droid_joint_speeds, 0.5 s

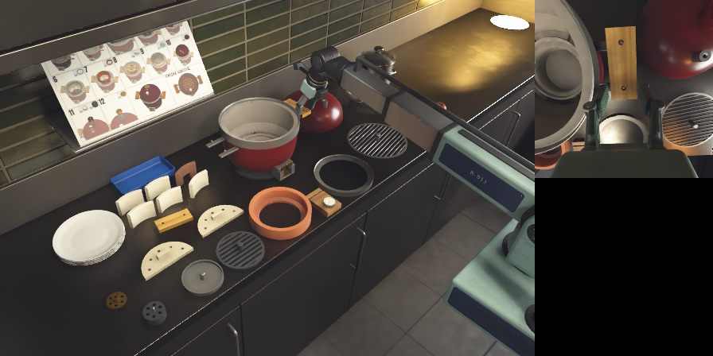R joints 4 96 156 156 0 -75 -3, 894 -58 167, 35 -2 -94, -2 -100 1, 51. Torso joints 715. Base. Camera -44 955 1028, 56 -50 -65, -67 -75 0

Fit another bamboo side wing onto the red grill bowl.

[-0.05, 0.10, 0.005, 0.005, 0.00, -0.13, -0.04, 0.47, 0.000, 0.000, 0.000, 0.000]
